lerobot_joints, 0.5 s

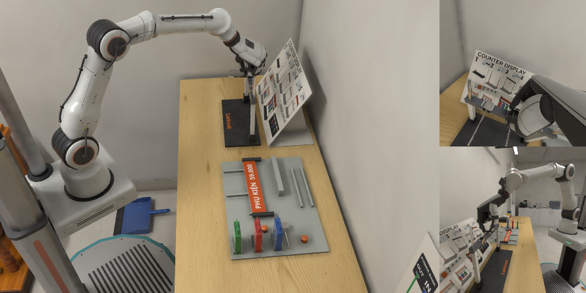R joints -3 26 80 -32 49 44, 797 18 256, 9 22 -97, 78 -62 -7, 5, tips 19 50 176, 23 90 177, 9 64 89, -14 61 79, -31 59 72. Torso joints 555. Base. Camera -112 -1056 1168, 42 60 -68, 80 -60 -3
{"j1.pos": -2.6, "j2.pos": 26.2, "j3.pos": 80.5, "j4.pos": -32.3, "j5.pos": 48.9, "j6.pos": 44.1, "grip.pos": 4, "thumb_x.pos": 19.0, "thumb_y.pos": 50.2, "thumb_z.pos": 175.9, "index_x.pos": 22.9, "index_y.pos": 90.1, "index_z.pos": 177.3, "middle_x.pos": 9.4, "middle_y.pos": 63.7, "middle_z.pos": 89.0, "ring_x.pos": -14.3, "ring_y.pos": 61.0, "ring_z.pos": 79.5, "little_x.pos": -31.3, "little_y.pos": 59.4, "little_z.pos": 72.1, "t1.pos": 555.4, "forward.pos": 0.0, "left.pos": 0.0, "turn_left.pos": 0.0}

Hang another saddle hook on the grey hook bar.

{"j1.pos": -3.9, "j2.pos": 24.7, "j3.pos": 84.7, "j4.pos": -37.8, "j5.pos": 44.1, "j6.pos": 52.0, "grip.pos": 0, "thumb_x.pos": 22.3, "thumb_y.pos": 66.3, "thumb_z.pos": 170.8, "index_x.pos": 24.8, "index_y.pos": 74.3, "index_z.pos": 172.3, "middle_x.pos": 9.4, "middle_y.pos": 63.3, "middle_z.pos": 89.1, "ring_x.pos": -14.6, "ring_y.pos": 61.1, "ring_z.pos": 79.4, "little_x.pos": -30.6, "little_y.pos": 59.0, "little_z.pos": 72.6, "t1.pos": 555.4, "forward.pos": -0.2, "left.pos": 0.2, "turn_left.pos": 0.0}
